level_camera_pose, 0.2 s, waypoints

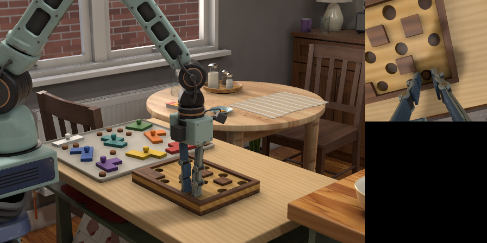R 15 531 1222, 0 100 0, 65 0 -76, 26. Base. Camera 578, 0 29 96, 100 1 0
R504633555500600500565500424026 B500500500

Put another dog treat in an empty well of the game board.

R501630558500600500565500424026
